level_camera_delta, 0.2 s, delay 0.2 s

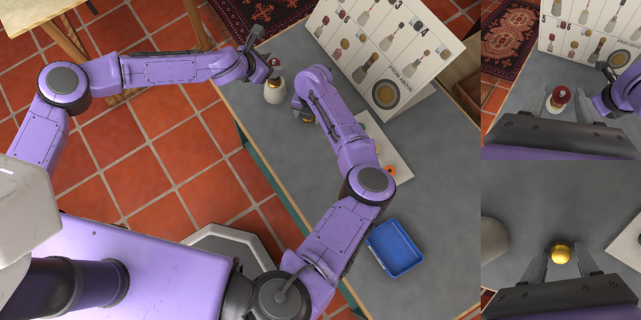R 92 1052 451, 0 100 0, 94 0 -34, 54. L -7 889 540, 54 72 44, 63 0 -78, 54. Base. Camera 1070, -10 95 29, 99 11 0

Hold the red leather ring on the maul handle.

R500500500500500500500 L501502501500499500460 B500500500
